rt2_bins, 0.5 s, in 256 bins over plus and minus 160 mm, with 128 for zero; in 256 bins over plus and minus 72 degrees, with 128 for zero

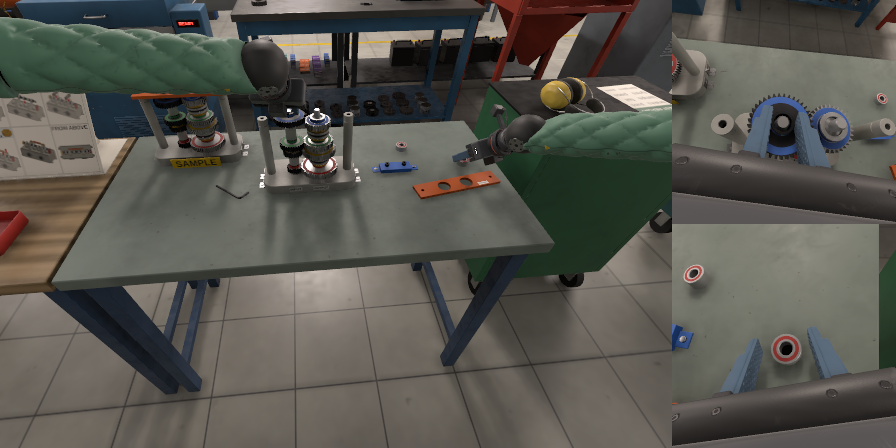R 911 -466 30, 67 24 -71, 34 -94 0, 52. L 884 31 211, 70 -13 -71, -18 -98 0, 26. Base. Head -6 45. Camera 146 -11 576, 69 -7 -72, -10 -100 0

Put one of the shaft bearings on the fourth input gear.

0 128 128 121 128 128 128 134 128 128 117 128 128 129 255 128 128 128 128 128
